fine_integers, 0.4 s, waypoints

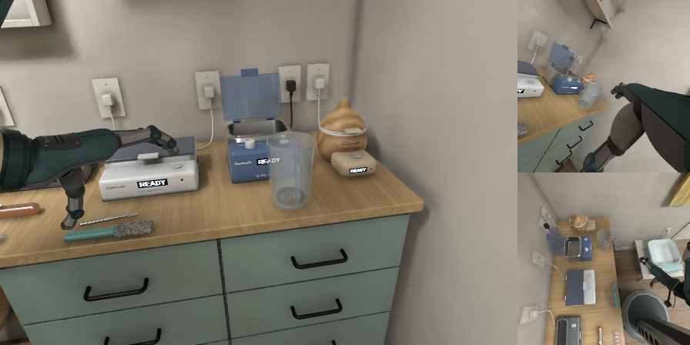R 331 216 967, 30 36 -88, 83 37 43, 96, tips 15 -37 106, 21 130 107, 4 130 108. Camera 455 -226 1198, 13 88 -46, 99 -17 -4
33100,21553,96738,15674,25429,7391,9600,1515,-3660,10637,2123,12992,10733,387,13016,10837

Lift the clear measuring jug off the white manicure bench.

42634,27508,99287,19195,25013,8290,9600,1534,-3663,10633,2117,12963,10737,392,13016,10833
